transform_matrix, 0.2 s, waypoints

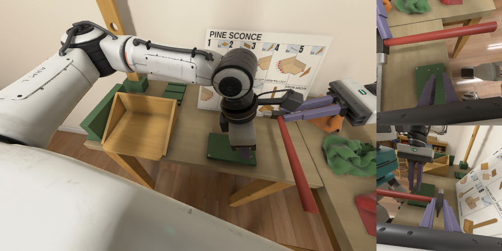R 501 -169 124, -18 85 -50, 98 20 0, 21. L 366 -76 62, 6 -37 -93, -99 -16 0, 20. Base. Head 20 52. Camera 141 26 414, 58 21 -79, 34 -94 0
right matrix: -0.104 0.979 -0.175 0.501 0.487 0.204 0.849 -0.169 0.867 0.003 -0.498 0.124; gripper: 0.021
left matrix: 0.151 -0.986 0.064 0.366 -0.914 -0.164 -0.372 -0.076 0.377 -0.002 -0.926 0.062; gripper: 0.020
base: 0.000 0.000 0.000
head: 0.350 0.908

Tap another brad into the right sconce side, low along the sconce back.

right matrix: -0.098 0.979 -0.179 0.500 0.486 0.204 0.850 -0.169 0.868 -0.004 -0.496 0.125; gripper: 0.000
left matrix: 0.160 -0.985 0.064 0.369 -0.914 -0.172 -0.366 -0.074 0.372 0.000 -0.928 0.044
head: 0.348 0.908
